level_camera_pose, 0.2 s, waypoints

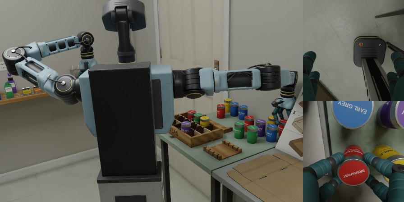R 593 581 1304, -1 100 1, -46 -1 89, 28, tips 19 -22 131, 19 22 130, -19 22 130, -19 -22 130. L -310 356 1364, 0 100 0, 100 0 -5, 112, tips 19 66 131, 19 -66 131, -19 -66 131, -19 66 131. Base. Camera 649, -2 31 95, 100 7 0
R648645576499600501454499589028t500500500i500500500m500500500r500500500 L422589591500600500600500495112t500500500i500500500m500500500r500500500 B500500500

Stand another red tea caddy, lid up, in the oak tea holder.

R648642576499600501454499589013t500503499i500493498m500495499r500505498
